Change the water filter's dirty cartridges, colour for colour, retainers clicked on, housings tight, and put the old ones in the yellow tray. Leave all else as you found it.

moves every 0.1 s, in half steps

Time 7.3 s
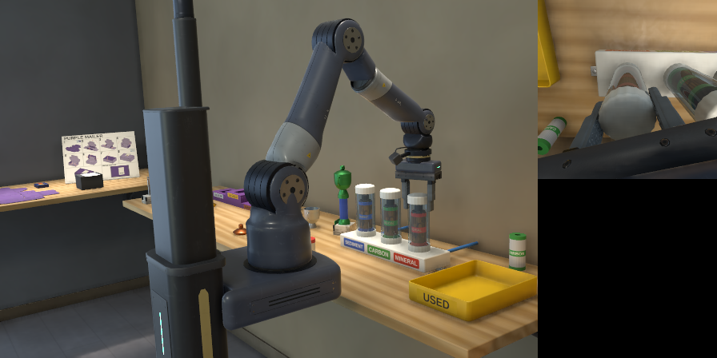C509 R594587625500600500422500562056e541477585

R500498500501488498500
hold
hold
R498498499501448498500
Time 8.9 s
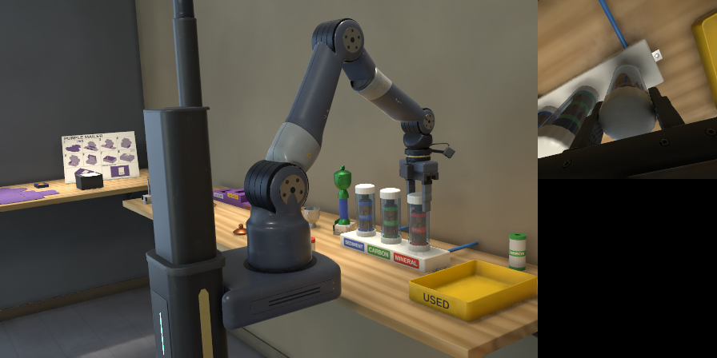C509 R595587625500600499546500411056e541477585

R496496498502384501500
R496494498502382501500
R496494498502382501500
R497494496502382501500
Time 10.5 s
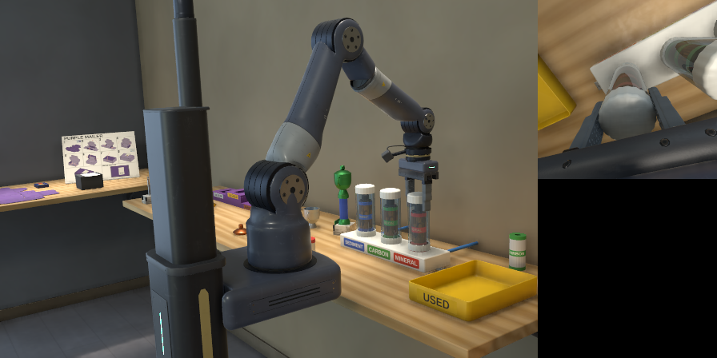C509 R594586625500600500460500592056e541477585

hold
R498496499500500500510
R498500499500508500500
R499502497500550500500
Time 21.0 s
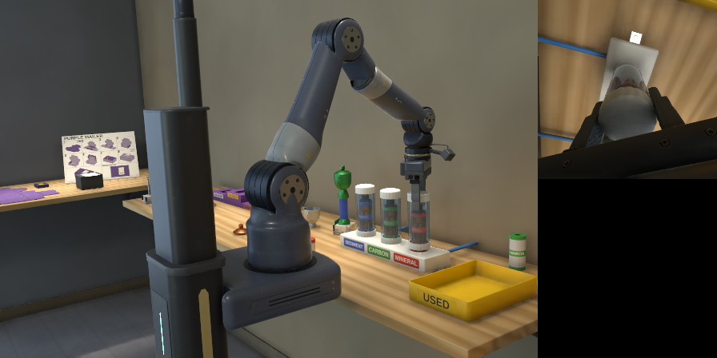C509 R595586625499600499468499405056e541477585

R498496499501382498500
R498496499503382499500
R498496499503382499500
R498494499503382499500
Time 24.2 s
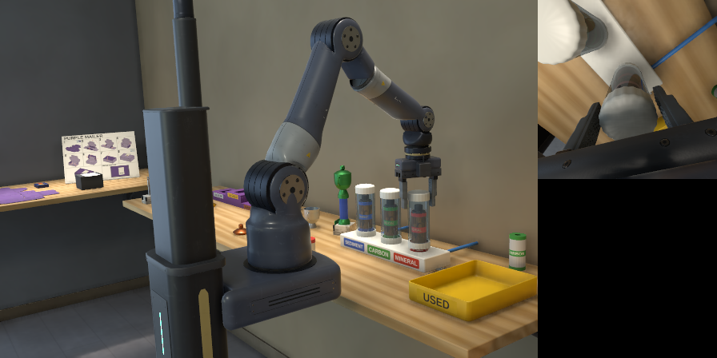C509 R594585625500600500600500508067e540477585

R499500497500570500460
R496498498500524500460
R498498499500502500460
R498498499502490501490
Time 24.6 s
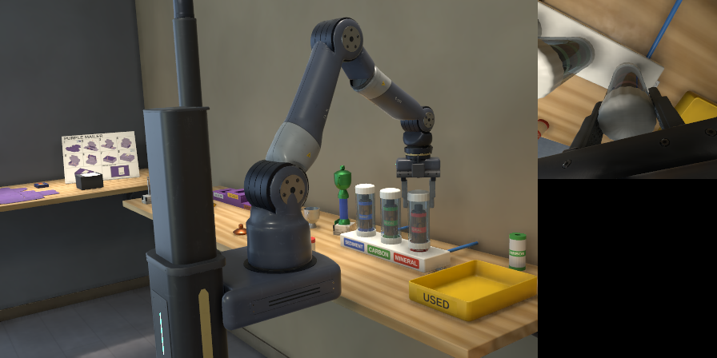C509 R595586625500600500597500477057e540477585

R498498499500450500490
R498496499500406500490
R498496499500386500500
R498494499500382500500
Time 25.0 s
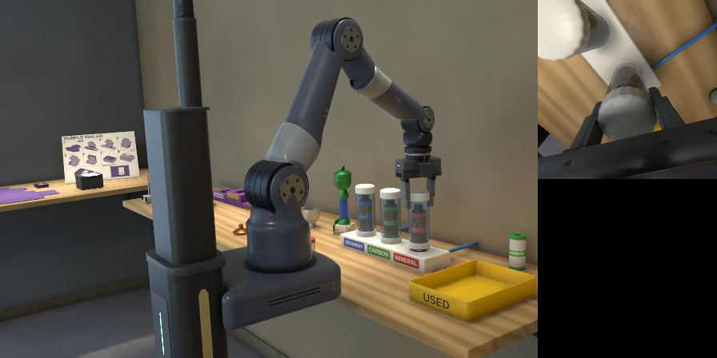C509 R595585625500600500597500524056e540477585

R498494499500384500500
R498492499500382500500
R498492499501384498500
R498492499501390498500
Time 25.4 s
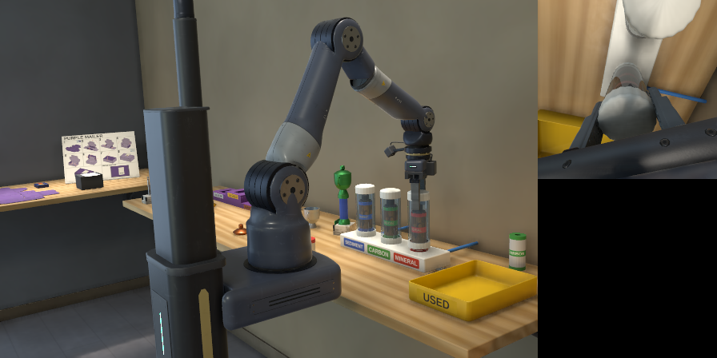C509 R595585625500600500534500594056e540477585

R498492499500430500500
hold
hold
hold
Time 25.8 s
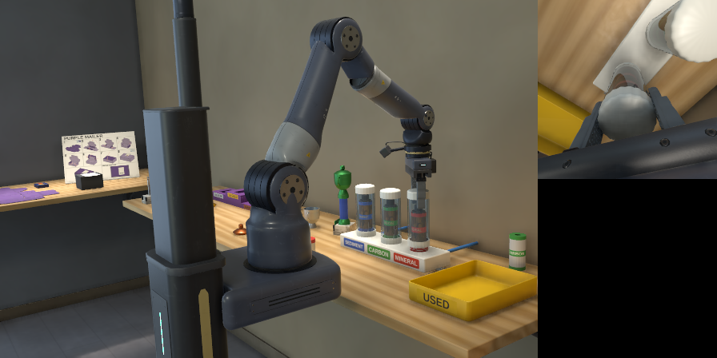C509 R594584625500600500503500600056e540476585

R499484497
R499466497
R499434497
R499408497
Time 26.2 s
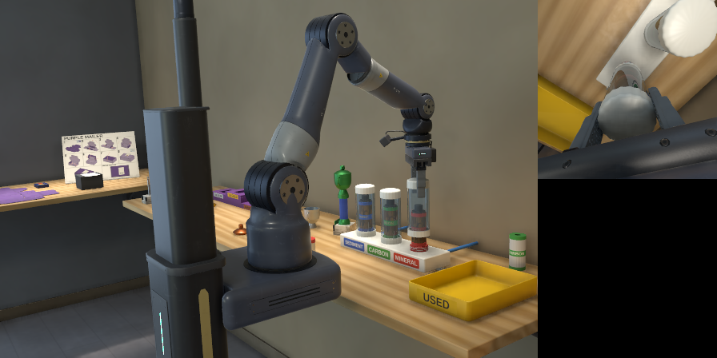C509 R594577625500600500504500600056e537474583

R499392497
R499396497
R498416499502508501500
R496442500502522501500
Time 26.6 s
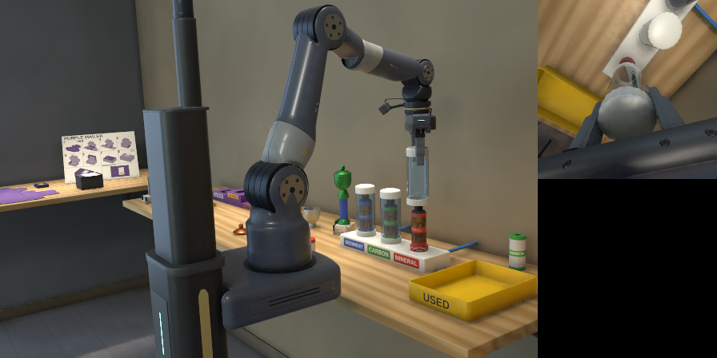C509 R594556625500600500506500600056e530470578

R482458500500544500500
R465464498500566500500
R445492499500582500500
R435520501500590500500
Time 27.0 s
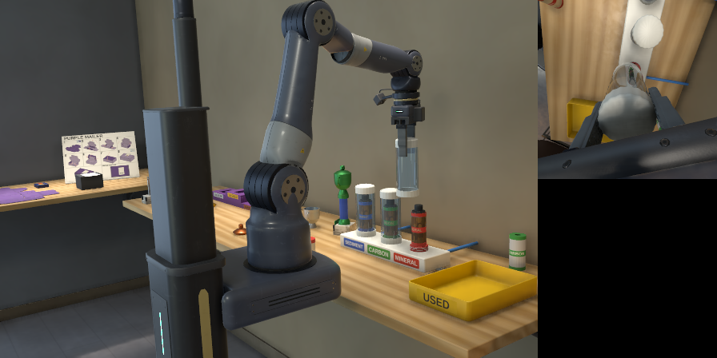C509 R585551625500600500557500582056e524468574

R444530501499576502500
R461526498501558503500
R461534498502564501500
R453548499500580500500
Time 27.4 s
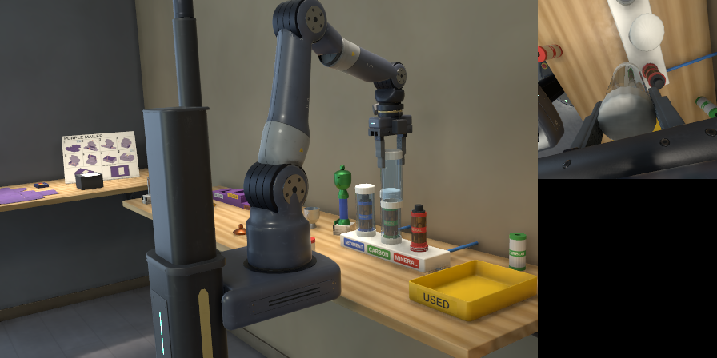C509 R575558625500600500590500543056e519466573

R451564500499596502500
R455578500501606503500
R462586499502612501500
R471588499500612500500
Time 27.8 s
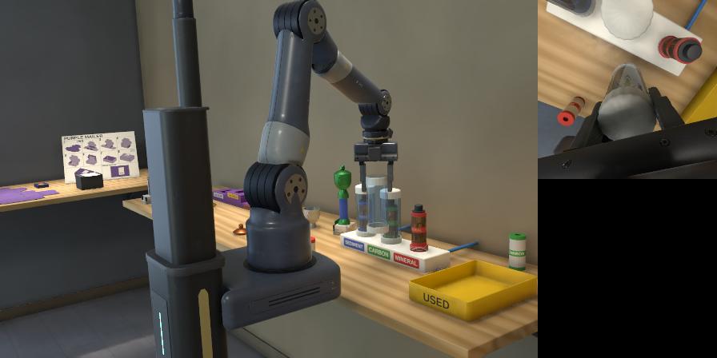C509 R566576625500600500594500465056e519467575

R483586498499606502500
R492580498500596500500
R496564498500566500500
R496550498502536501500
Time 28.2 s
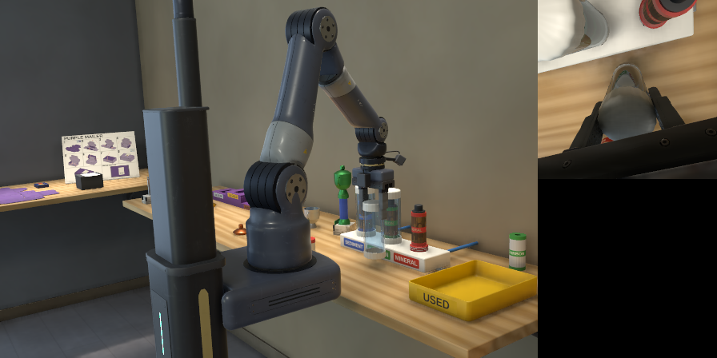C509 R565591625500600499560500420056e526471583

R498538499502516501500
R499528497
R501516498
hold
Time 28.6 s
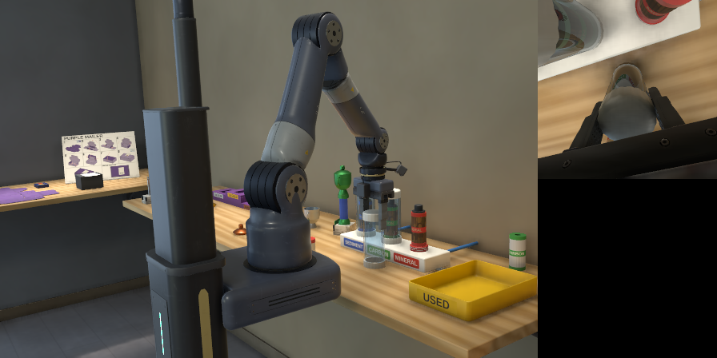C509 R565598625499600500554500416056e530473587

hold
hold
R499498497501500498516
hold
hold
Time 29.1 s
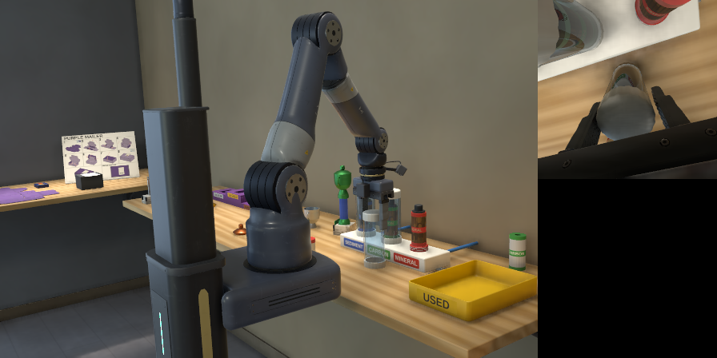C509 R565598625500600501554500416068e529473586

R500496500
R500480500
R501460498
R504434497
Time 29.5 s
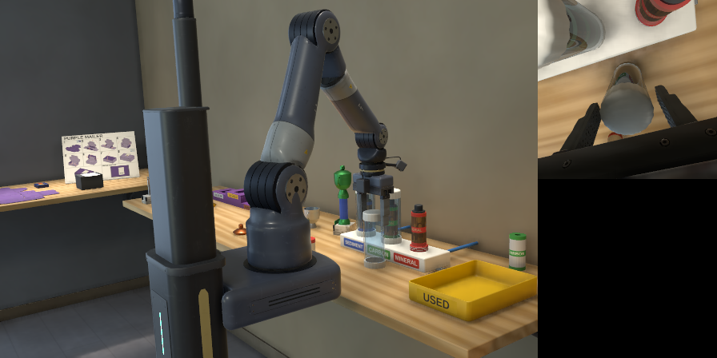C509 R565593625500600501554500416072e527471584

R514416498
R548424497
R584446497499500502461
R609470496
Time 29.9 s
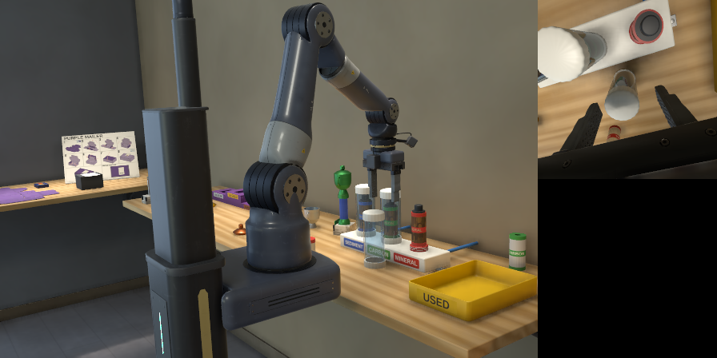C509 R575578625500600501554501416071e526469579

R612490495
R589522497
R555548498
R525552499
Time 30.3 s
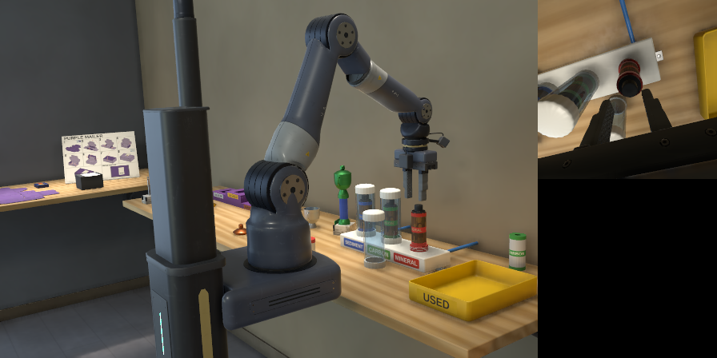C509 R594582625499600500554501416035e538475584

R506542496
R499524497
R498508499501500498467
hold
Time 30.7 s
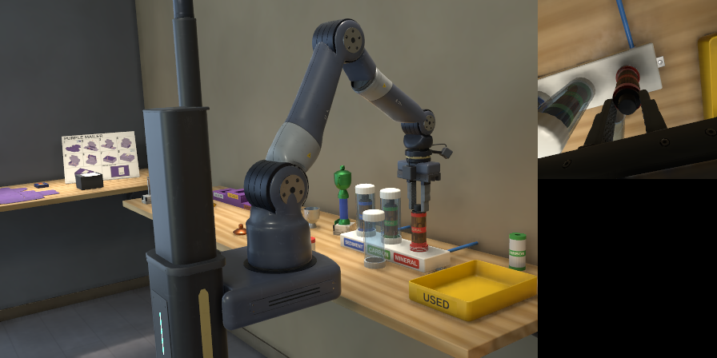C509 R595588625500600500554500416028e541477585

hold
hold
hold
hold
R498486499
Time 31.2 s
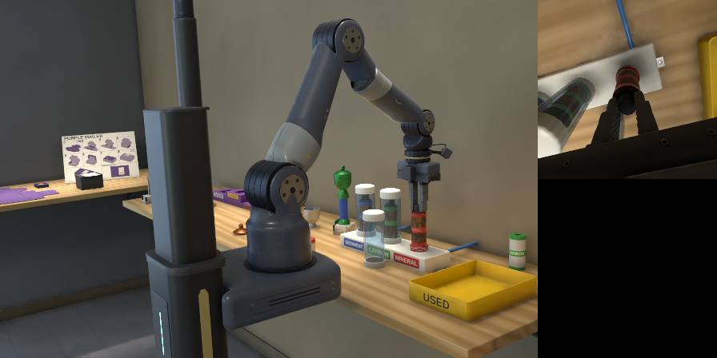C509 R595588625500600500554500416021e541477585

R498472499
R497442496
R495426493
R487450476
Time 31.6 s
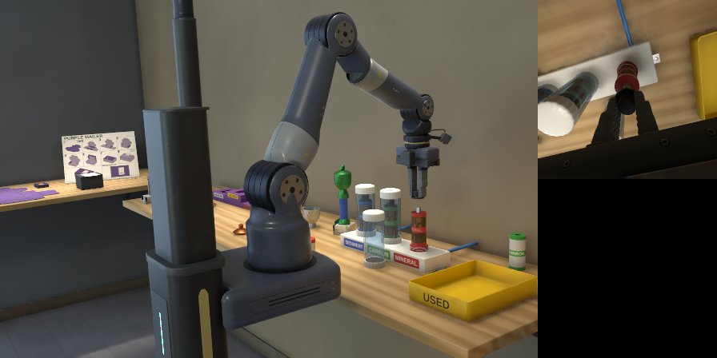C509 R594578624500600501554500416021e537474582

R480480459
R475512447
R475534447
R478542454498500499500
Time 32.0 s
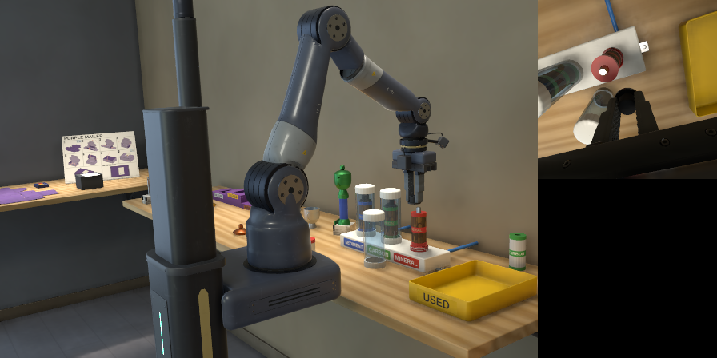C509 R589580613500600501554500416021e533471577

R481544462
R478568458
R477594453
R480610459
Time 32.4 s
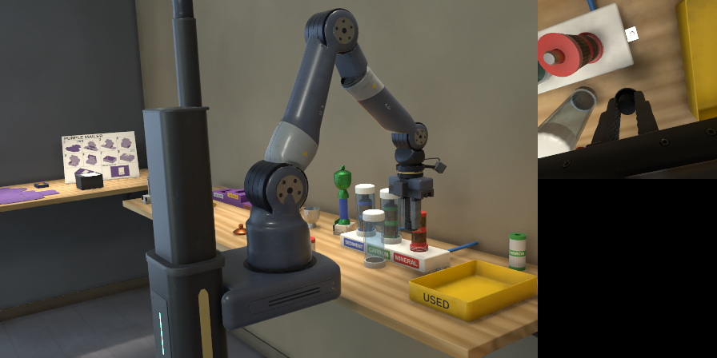C509 R585594605500600500554500416021e537473577

R486614471
R493610483
R496598491
R497572496
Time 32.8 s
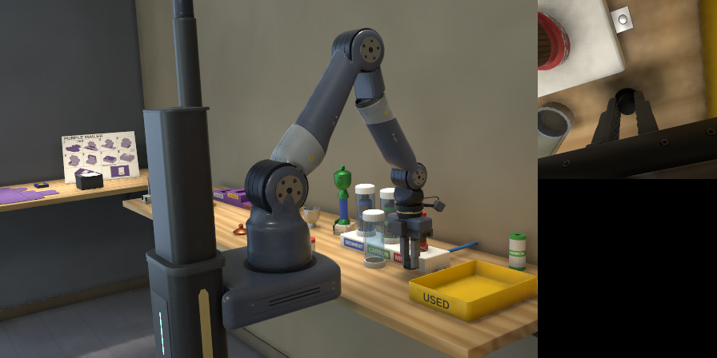C509 R583620601500600500554500416021e552483584

R499540497
R499516497
hold
R500498500
hold
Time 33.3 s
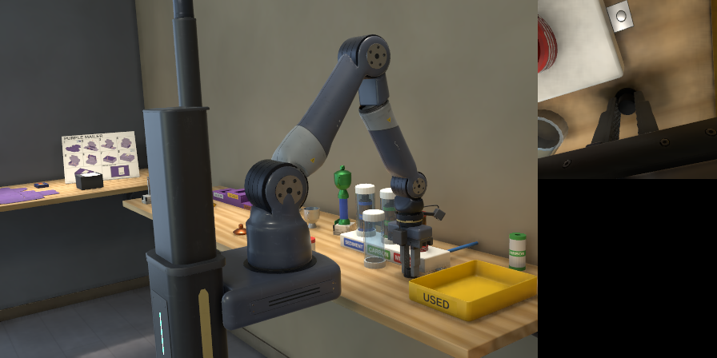C509 R583623601500600500554500416021e556487586

hold
hold
R498498499500500500513
hold
hold
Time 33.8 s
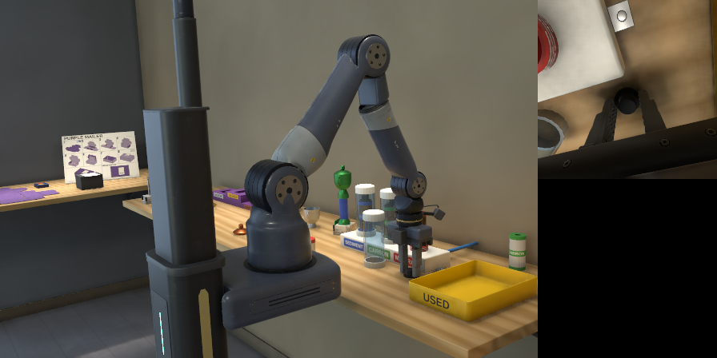C509 R583623601500600500554500416034e556487586

R501496498
R501482498
R500464500
R499434502
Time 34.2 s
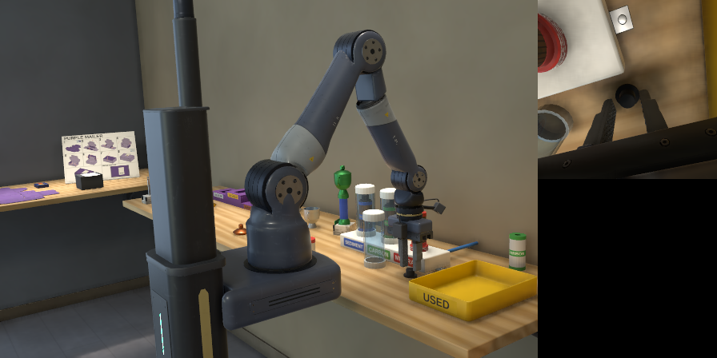C509 R583618601500600500554500416034e553484584

R502406505
R506390514
R512388526
R519396538
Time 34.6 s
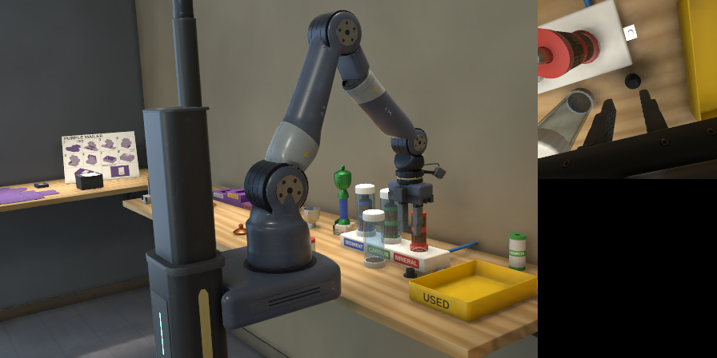C509 R585597605501600500554500416034e538474578

R522410545500500500522
R520438541
R518460536
R522468542
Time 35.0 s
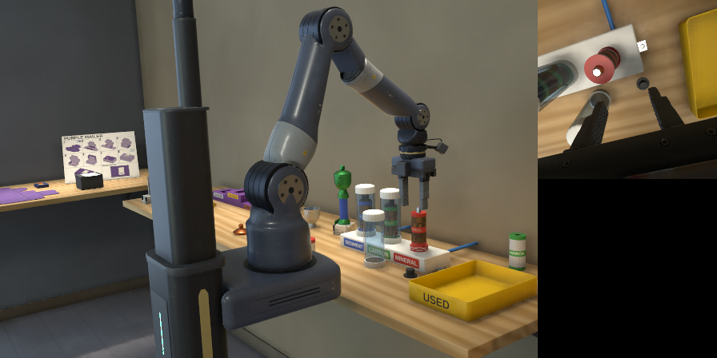C509 R589582615501600500554499416056e534472578

R525470553
R524494550
R521526539
R512556521
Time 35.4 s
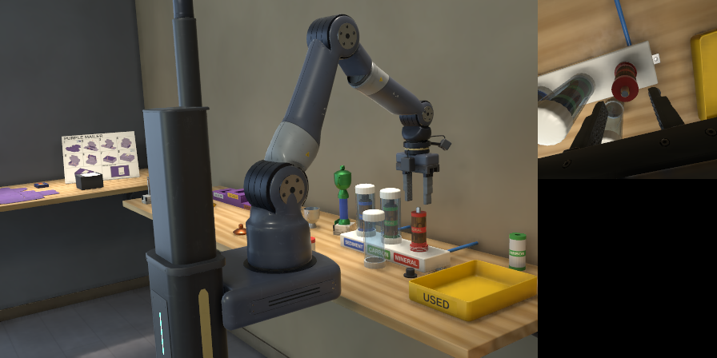C509 R594583625501600500554499416056e538475583

R503570508502498501500
R498562499
R499544497
R499522497
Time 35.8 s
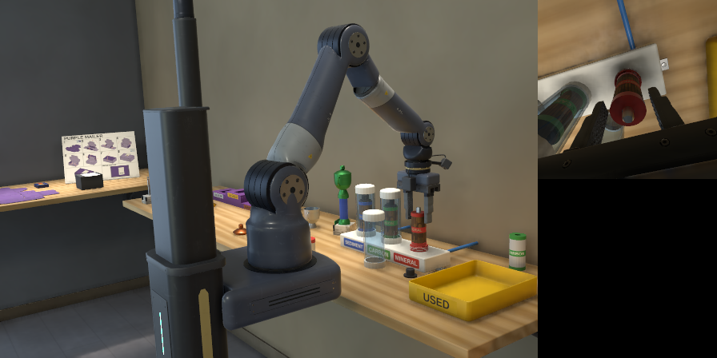C509 R594595625500600500555500416056e544480588

R499504497500500500480
hold
hold
hold
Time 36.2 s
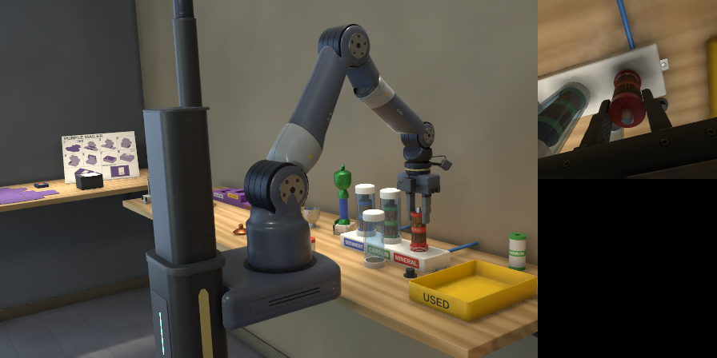C509 R594595625500600500555500416040e545480588

hold
hold
R500482500500500500495
R500460500
R499426497
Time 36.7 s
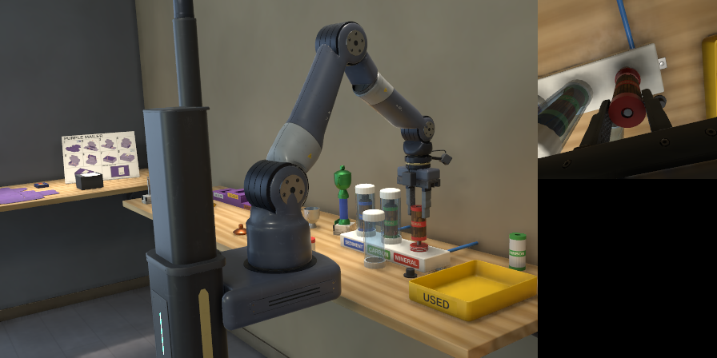C509 R595592625500600500555500416040e543479587

R499400497
R498386499
R498394495500500500500
R498420472
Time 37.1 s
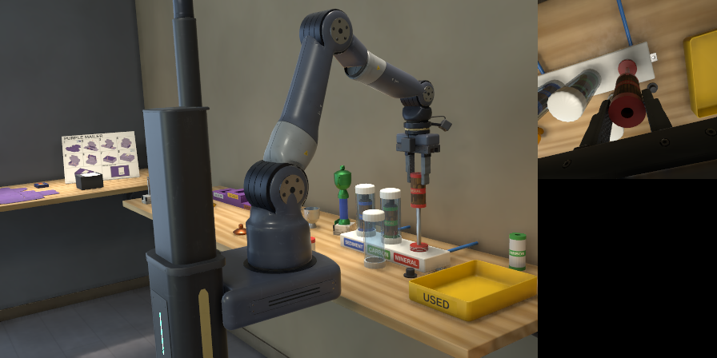C509 R594569625500600500555500416040e534472580

R496458445
R495496415
R494524394
R493536385
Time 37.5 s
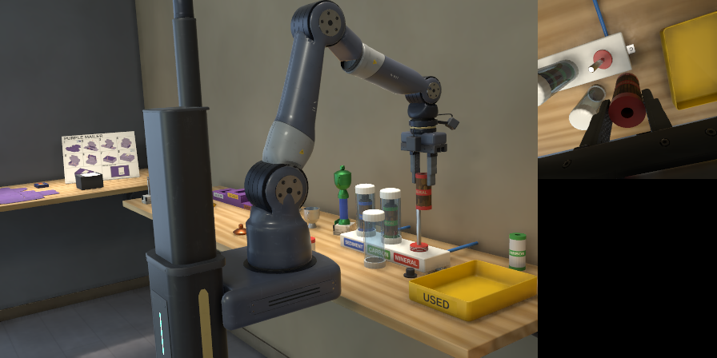C509 R594567608500600500555500416040e529469572

R493538385
R493540385
R493544383
R493552389
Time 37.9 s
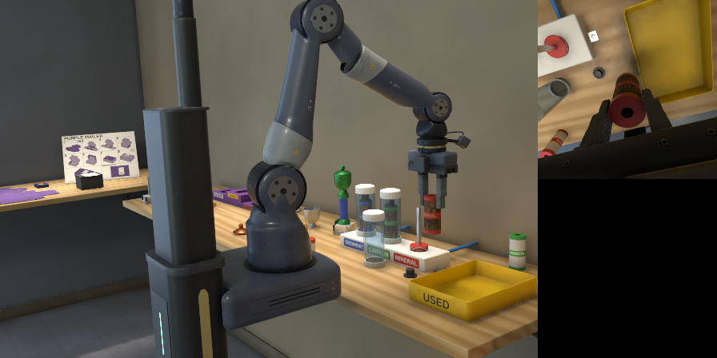C509 R592577580500600501555501416040e528467564

R494564396
R494580412
R495594428498502499500
R499596457
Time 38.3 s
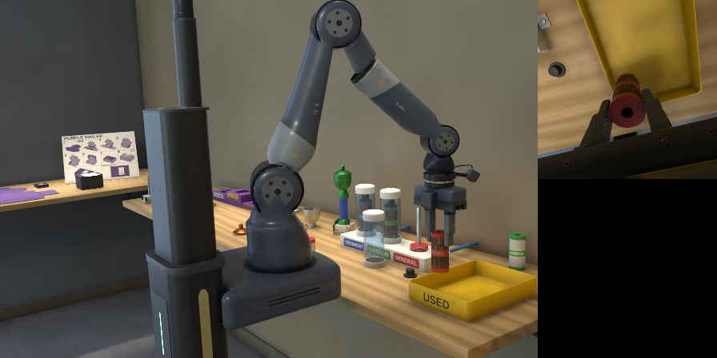C509 R591595563500600501554501416040e537470559

R500588482
R500568496
R500540500
R497516501
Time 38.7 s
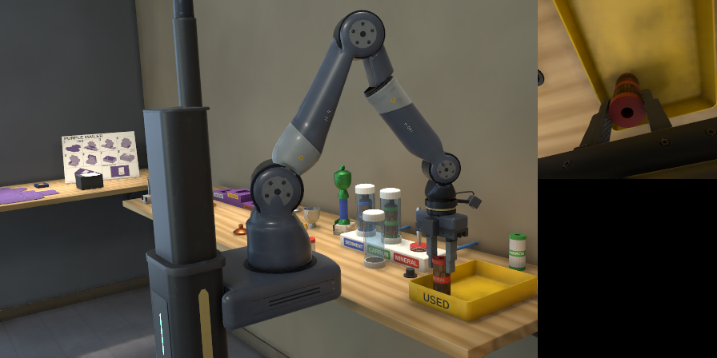C509 R592608562500600500554500416040e549476559

hold
R498500499
hold
R500500500500500500516
hold
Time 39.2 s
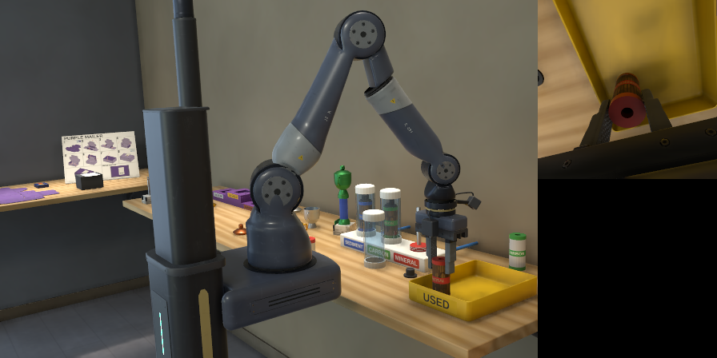C509 R591608562500600500554500416041e549477559

hold
hold
R498496499
R498482499
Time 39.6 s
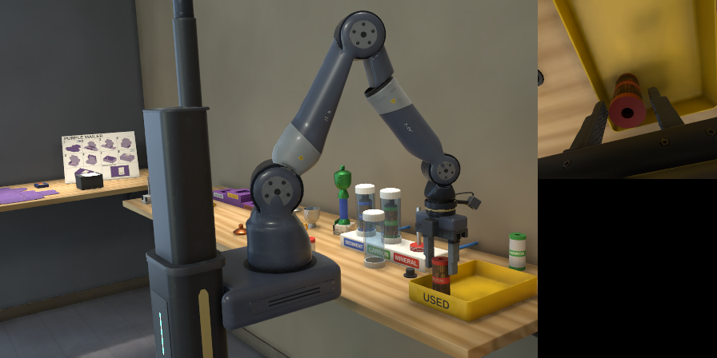C509 R591608562500600500554500416056e549477559

R498464499500498500500
R493438505500494500500
R484420514500488500500
R457428537500480500500
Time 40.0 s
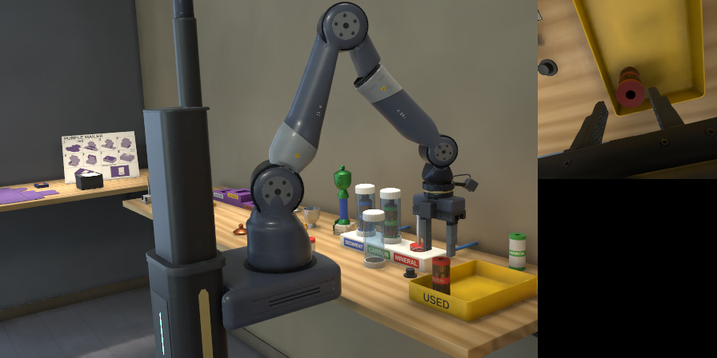C509 R590596563500600500558500419056e538471559

R431452557500476500519
R415476572500474500500
R408496577500472500500
R407506579502472501500
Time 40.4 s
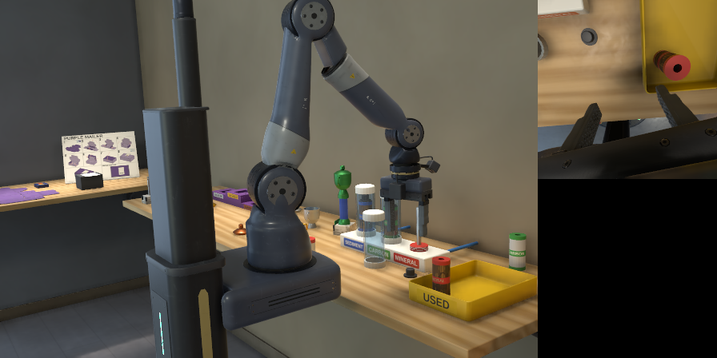C509 R575589575501600500571499429074e521466563

R407508579502474501500
R408508577501474503500
R407508579501474503500
R409508580502474501500
